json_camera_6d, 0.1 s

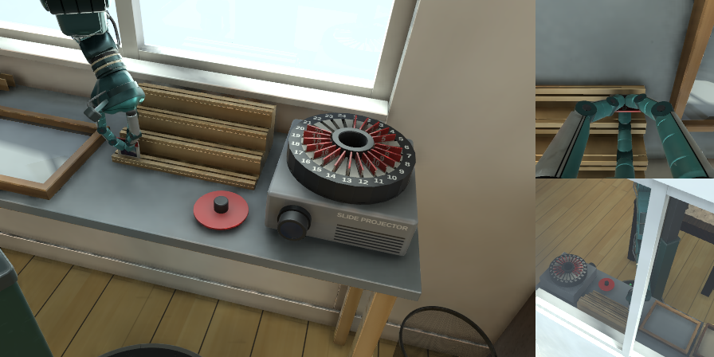R -299 -77 911, -6 77 63, -73 -47 49, 4, tips 0 -9 153, 8 5 154, -11 6 154. Base. Camera 591, 7 -77 -63
{"arm": {"position": [-0.299, -0.077, 0.911], "rotation": [-0.678, 0.433, -0.595, -0.733, -0.468, 0.494], "gripper": 0.004, "thumb": [0.000, -0.009, 0.153], "index": [0.008, 0.005, 0.154], "middle": [-0.011, 0.006, 0.154]}, "base": [0.000, 0.000, 0.000]}

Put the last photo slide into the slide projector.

{"arm": {"position": [-0.299, -0.076, 0.911], "rotation": [-0.678, 0.433, -0.594, -0.733, -0.468, 0.494], "gripper": 0.000, "thumb": [0.000, 0.005, 0.145], "index": [-0.009, -0.004, 0.141], "middle": [0.011, -0.007, 0.140]}, "base": [0.000, 0.000, 0.000]}
